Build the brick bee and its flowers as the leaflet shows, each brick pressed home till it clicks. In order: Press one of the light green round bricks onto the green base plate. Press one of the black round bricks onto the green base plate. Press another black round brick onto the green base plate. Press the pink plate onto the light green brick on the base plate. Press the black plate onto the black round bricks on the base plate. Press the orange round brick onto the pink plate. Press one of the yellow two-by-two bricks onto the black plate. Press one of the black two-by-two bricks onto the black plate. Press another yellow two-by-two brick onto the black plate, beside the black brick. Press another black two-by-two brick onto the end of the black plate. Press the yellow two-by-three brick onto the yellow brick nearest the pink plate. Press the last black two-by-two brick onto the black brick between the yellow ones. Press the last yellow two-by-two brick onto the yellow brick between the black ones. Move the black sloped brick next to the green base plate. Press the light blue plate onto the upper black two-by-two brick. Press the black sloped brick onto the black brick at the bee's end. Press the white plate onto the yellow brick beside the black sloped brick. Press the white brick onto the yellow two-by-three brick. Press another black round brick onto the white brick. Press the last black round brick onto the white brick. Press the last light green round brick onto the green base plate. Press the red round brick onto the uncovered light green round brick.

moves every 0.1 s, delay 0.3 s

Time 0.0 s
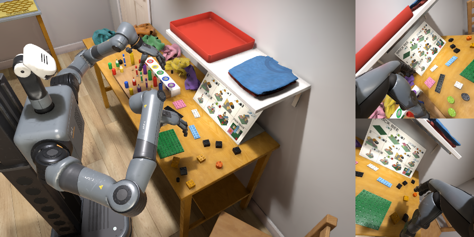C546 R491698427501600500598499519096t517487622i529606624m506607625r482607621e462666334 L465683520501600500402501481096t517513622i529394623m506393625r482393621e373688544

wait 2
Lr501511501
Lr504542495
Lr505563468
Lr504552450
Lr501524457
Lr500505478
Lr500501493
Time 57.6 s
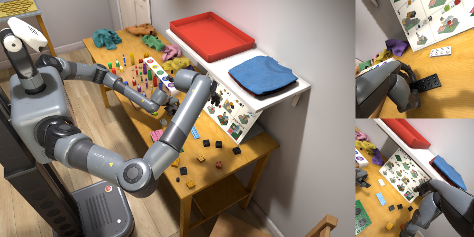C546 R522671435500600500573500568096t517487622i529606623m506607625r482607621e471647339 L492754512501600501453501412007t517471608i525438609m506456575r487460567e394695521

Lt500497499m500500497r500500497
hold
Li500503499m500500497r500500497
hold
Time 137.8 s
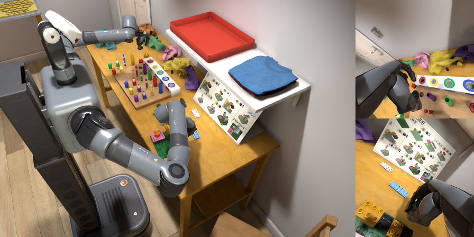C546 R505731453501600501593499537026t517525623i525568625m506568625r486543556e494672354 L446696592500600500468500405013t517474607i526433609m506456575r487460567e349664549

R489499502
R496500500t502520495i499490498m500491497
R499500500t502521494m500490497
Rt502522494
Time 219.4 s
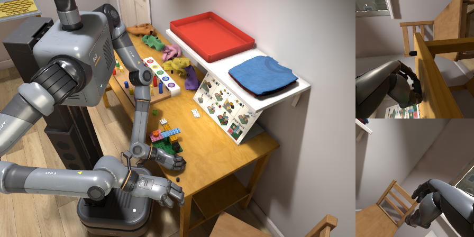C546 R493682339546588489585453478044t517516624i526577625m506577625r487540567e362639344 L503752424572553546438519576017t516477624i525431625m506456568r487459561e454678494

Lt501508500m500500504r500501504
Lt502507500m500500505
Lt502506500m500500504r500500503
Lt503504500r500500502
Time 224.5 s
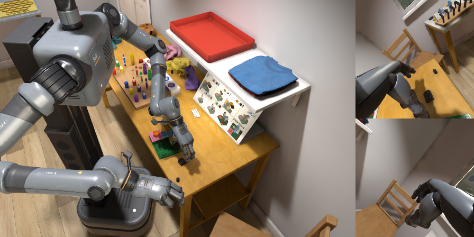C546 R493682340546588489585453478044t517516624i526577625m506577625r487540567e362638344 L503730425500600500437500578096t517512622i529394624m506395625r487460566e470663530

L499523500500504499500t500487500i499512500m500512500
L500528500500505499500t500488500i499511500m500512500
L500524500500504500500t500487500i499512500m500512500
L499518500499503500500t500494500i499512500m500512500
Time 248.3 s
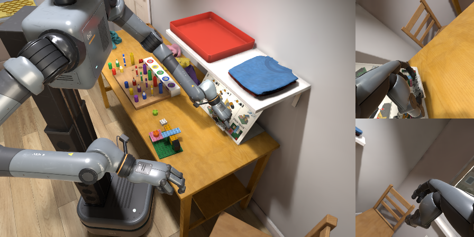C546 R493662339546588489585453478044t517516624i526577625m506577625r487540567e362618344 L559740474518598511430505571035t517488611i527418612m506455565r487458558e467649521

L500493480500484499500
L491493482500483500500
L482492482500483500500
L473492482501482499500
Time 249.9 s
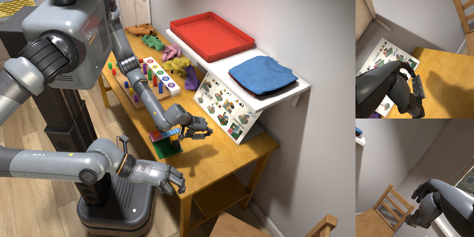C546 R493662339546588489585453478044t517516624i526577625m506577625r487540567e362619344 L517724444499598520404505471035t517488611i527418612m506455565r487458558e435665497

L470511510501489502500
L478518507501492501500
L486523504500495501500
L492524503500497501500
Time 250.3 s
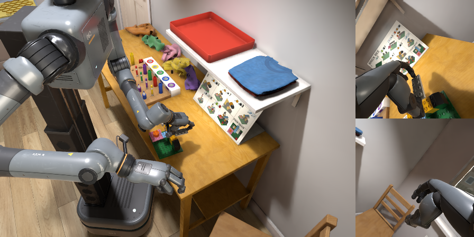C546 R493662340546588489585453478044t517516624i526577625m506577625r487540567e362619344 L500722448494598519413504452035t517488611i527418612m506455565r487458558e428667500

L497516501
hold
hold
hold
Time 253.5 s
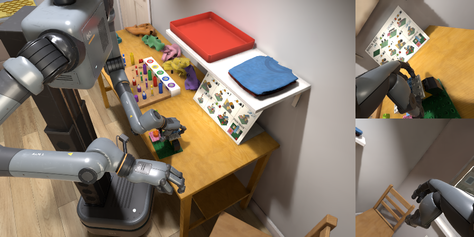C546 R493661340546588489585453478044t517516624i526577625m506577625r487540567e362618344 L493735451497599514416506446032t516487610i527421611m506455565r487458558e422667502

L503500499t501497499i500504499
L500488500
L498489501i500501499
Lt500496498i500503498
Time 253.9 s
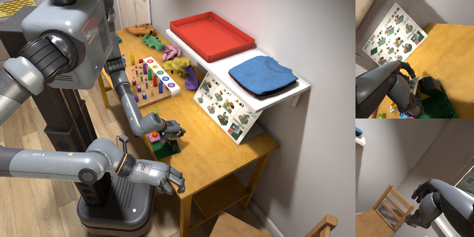C546 R494662339545588489586453478044t517516624i526577625m506577625r487540567e362619344 L493740451497599514416505446028t517484610i527424611m506455565r487458558e423667501

Lt500495498i500504498
Lt500500499i500501499m500503509r500503507
hold
Lm500501508r500501507
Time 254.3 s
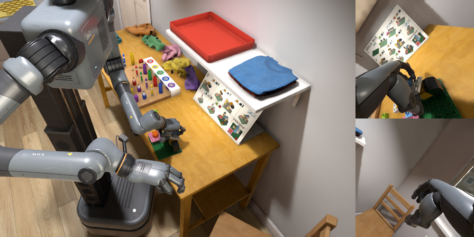C546 R492661340546588489585453478044t517516624i526577625m506577625r487540567e362619344 L493737451497599514416505446023t518480608i526427609m506455565r487458558e422667502

Lm500498504
hold
Lt500505502i501494502m500499501
L501500499t499511509i501489509
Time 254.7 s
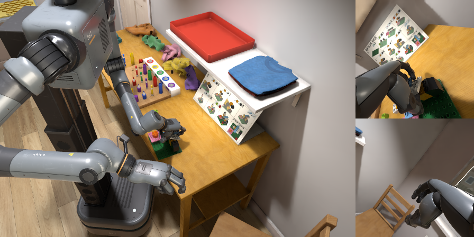C546 R493662339546588489585453478044t517516624i526577625m506577625r487540567e362619344 L493737451496599514416505446022t518481607i526427609m506457574r487460566e422667501

L502500499t499514514i501484516
Lt500513513
L500500500
Lt500503503i500499501
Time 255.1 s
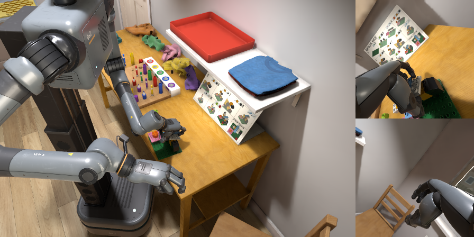C546 R493662340546588489585453478044t517516624i526577625m506577625r487540567e362619344 L493737451497599514416505446039t517491616i527415619m506456575r487460567e423667501

hold
hold
hold
hold
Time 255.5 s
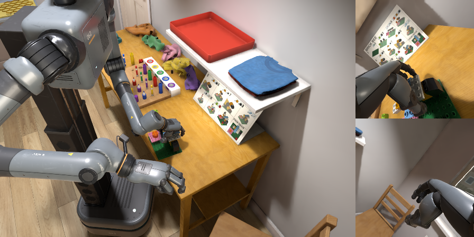C546 R493662340546588489585453478044t517516624i526577625m506577625r487540567e362619344 L493737451497599514416505446049t517498624i528409625m506456575r487460567e423667501

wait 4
L501496501
L502492501
L502486501
L501483501
L500488500
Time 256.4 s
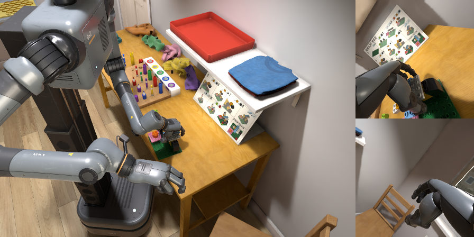C546 R493662340546588489585453478044t517516624i526577625m506577625r487540567e362619344 L493736451497599514416505446049t517498624i528409625m506456575r487460567e423667501

L500496500
hold
hold
L499499499496497499500t500497497i500506493
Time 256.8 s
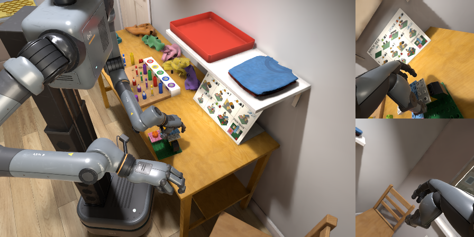C546 R493662340546588489585453478044t517516624i526577625m506577625r487540567e362619344 L494731451496599514416505446049t517498624i528409625m506456575r487460567e422667502

L497498499493494498500t500492492i499512486
L496498500491493497500t500488484i499512485
L497498500492493497500t500489487i499510491
L498499500495495498500t500491492i499510497
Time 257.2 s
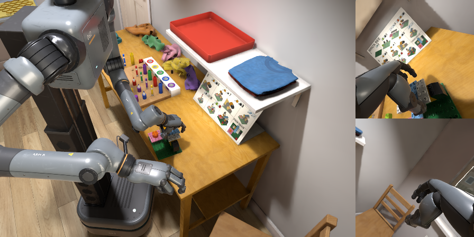C546 R493662339546588489585453478044t517516624i526577625m506577625r487540567e362619344 L493730451497600509418503442041t517494621i527417618m506456575r487460567e420667503

L499500500497498499500t500490497i499510499
Lt500489499i499512500
Lt500489500i499505500
L500501500t500493500i499505500
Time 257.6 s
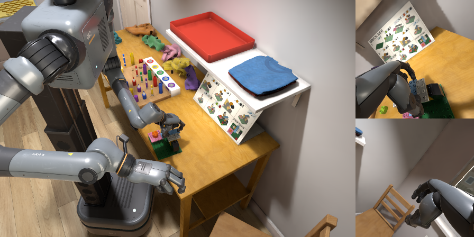C546 R493662340546588489585453478044t517516624i526577625m506577625r487540567e362619344 L493730450500600500423500437021t517481608i526430609m506456575r487460567e417667504

L500502500i500501500
L500503500t501504499i500506498m500500499r500500499
L500503500t500504500i500501500r500500501
L500502500t500498500r500500501
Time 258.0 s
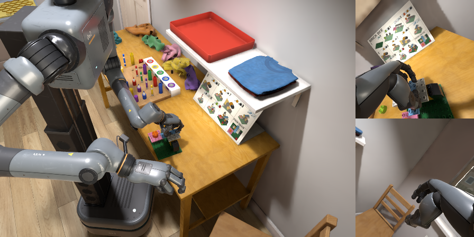C546 R493662340546588489585453478044t517516624i526577625m506577625r487540567e362619344 L493730450500600500423500437007t517470608i525437609m506456575r487460567e417667504

L500502500t501494498i500504498m500500499r500500499
L500503500t500499500i500499500m500500501r500500499
L500503500t500500499i500501500m500500501
L500503500t499500501i500497501r500500501
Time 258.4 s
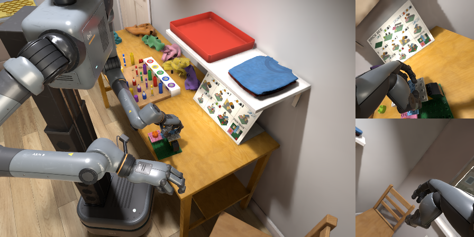C546 R493662340546588489585453478044t517516624i526577625m506577625r487540567e362619344 L493731450500600500423500437006t518470607i525440609m506456574r487460567e417667503

L500502500
L500501500
hold
hold
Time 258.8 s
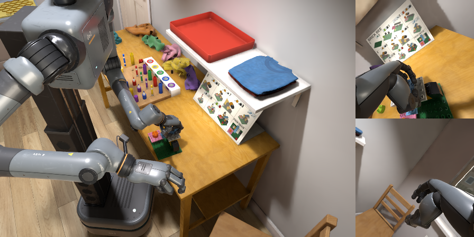C546 R493662340546588489585453478044t517516624i526577625m506577625r487540567e362619344 L493733450500600500423500437005t517470608i525439609m506456575r487460567e417667503

L500504500500501500500
L501507499500503500500
L501507499
L500505500
L499503500
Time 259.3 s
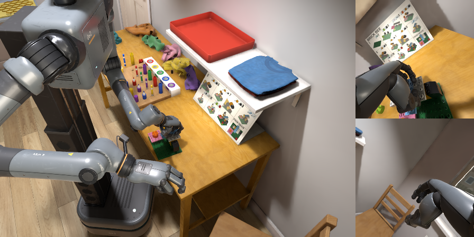C546 R493662340546588489585453478044t517516624i526577625m506577625r487540567e362619344 L493734450500600500422500438005t517469608i525439609m506456575r487460567e417667503

L498502499
L496501498
L496502499i500499501
Li500499502
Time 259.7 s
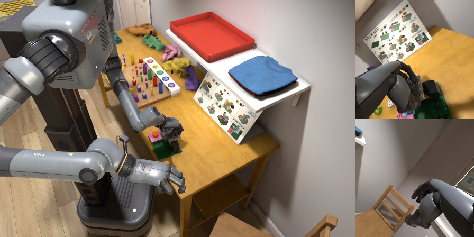C546 R493662340546588489585453478044t517516624i526577625m506577625r487540567e362619344 L493735450500600500421500439005t517469608i525439608m506456575r487460567e418667503

hold
hold
Lt501501500
L498502501500503501500
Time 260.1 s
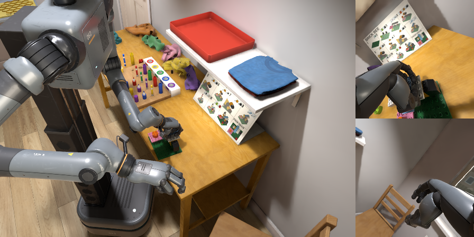C546 R493662340546588489585453478044t517516624i526577625m506577625r487540567e362619344 L492735449501600500421500439004t517468607i525439608m506456575r487460567e417667503

L498501501500505501500
L498501500500504500500
Li500499501
L499502500i500499501
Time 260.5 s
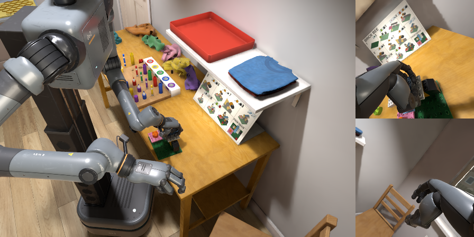C546 R493662339546588489585453478044t517516624i526577625m506577625r487540567e362619344 L492735449500600500419500442005t518469607i525439609m506456575r487460567e417667505

Lt499501501
L500503500
hold
hold
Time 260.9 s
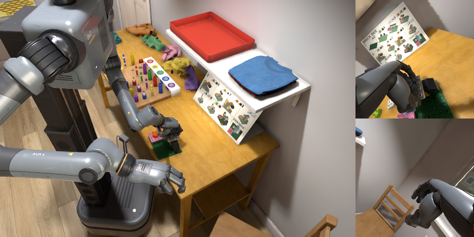C546 R493662340546588489585453478044t517516624i526577625m506577625r487540567e362619344 L491735449501600500418500443005t518469607i525438609m506456575r487460567e417667505

hold
L500503501
Li500498501
L501503501
L500504500
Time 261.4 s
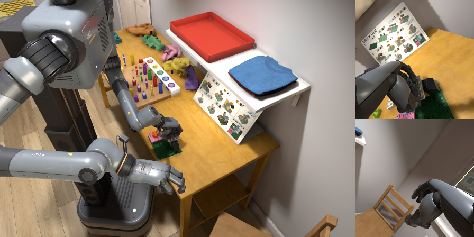C546 R493662340546588489585453478044t517516624i526577625m506577625r487540567e362619344 L492736449501600500418500443005t517469608i525439609m506456575r487460567e417667505

L500505500
L500511500t500499500
L500517501
L499515500i500497503
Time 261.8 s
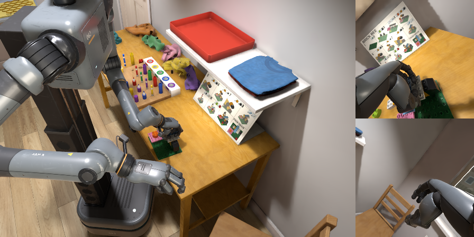C546 R493662340546588489585453478044t517516624i526577625m506577625r487540567e362619344 L492736449501600500418500443006t517470608i525439608m506456575r487460567e417667505

L499514501t501500501i500497503
L499508501t501498500i500501501m500500499r500500499e503501501
L499502501t502495499i500504500m500500497r500500497
L499500501t502493498i500506499
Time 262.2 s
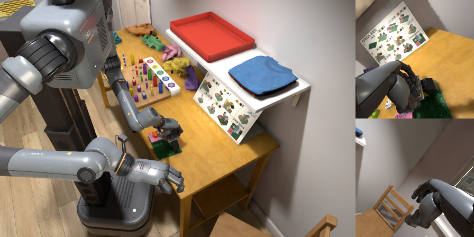C546 R492661340546588489585453478044t517516624i526577625m506577625r487540567e362618344 L492737449502600499418501443005t516469606i525439607m506456575r487460567e418667504

Li500504499m500500497r500500497
Li500502500m500500497r500500497
Lt500500501i500499501m500500497r500500497
L501500500t499508503i500492504m500500504r500500504
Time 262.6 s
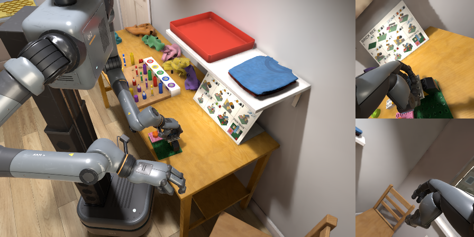C546 R493662339546588489585453478044t517516624i526577625m506577625r487540567e362619344 L492737449500600499418500443000t518465606i525444606m506456572r487460564e418668505

L501500500t499511503i501487504
Lt499510501i501486503
Lt500509502i501488502
L500500500t501506501
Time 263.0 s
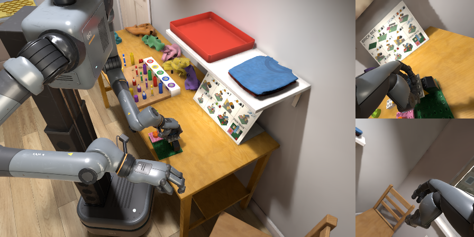C546 R493662340546588489585453478044t517516624i526577625m506577625r487540567e362619344 L492737449500600500418500443001t517467607i525441607m506456572r487460564e418667505

L500496500i500496502
L500491500t501499499i500502499
L500487500t500492498i499510497m500500497r500500497
L499485502t501486495i499515494
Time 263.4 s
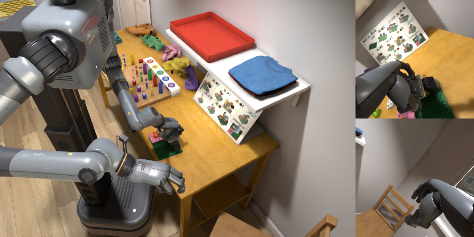C546 R493662340546588489585453478044t517516624i526577625m506577625r487540567e362619344 L492736449500600500418500443017t517475608i526428609m506456575r487460567e418667505

L496486513t500501500i500500501m500500501r500500501
L492489525500501500500t500499500i500501500m500500501r500500501e493498526
L489491536t499507503i500494503m500500502r500500502e489496537
L486492543500502500500e482493540
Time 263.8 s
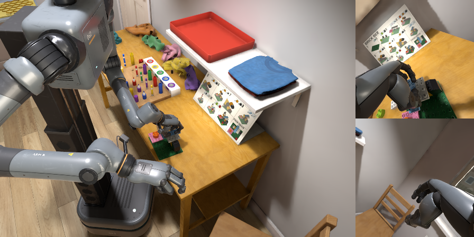C546 R493662339546588489585453478044t517516624i526577625m506577625r487540567e362619344 L491730450500600500418500443003t518467605i525439606m506456572r487460564e417667506

L485493546e478490541
L484493546501502500500t500502500
L485493544501502500500
L487494541
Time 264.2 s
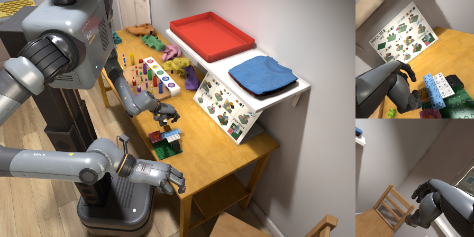C546 R493662340546588489585453478044t517516624i526577625m506577625r487540567e362619344 L486726466500600499417500445011t517473608i526434609m506456575r487460566e411666520

L490497532500501501500
L493498524
L496499513
hold
